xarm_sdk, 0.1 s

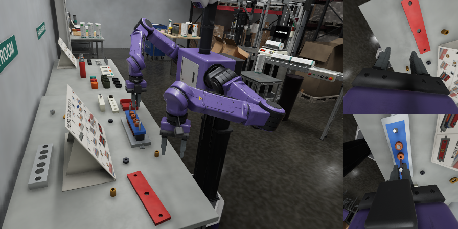R 427 34 174, 0 0 -100, 100 0 0, 12. L 401 470 179, 0 0 -100, 88 -48 0, 54. Base. Camera 677 1049 635, -37 -82 -44, -93 37 8
right.set_servo_cartesian([426.9, 33.7, 174.0, -179.8, 0.2, 90.0])
right.set_gripper_position(106)
left.set_servo_cartesian([401.0, 470.0, 179.3, 179.8, -0.2, 61.3])
left.set_gripper_position(487)
base.move(0.0, 0.0, 0.0)

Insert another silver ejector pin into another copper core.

right.set_servo_cartesian([426.6, 34.7, 163.8, -179.9, -0.1, 90.1])
right.set_gripper_position(0)
left.set_servo_cartesian([401.1, 469.6, 179.4, 179.8, -0.2, 61.3])
base.move(-0.1, 0.0, 0.0)
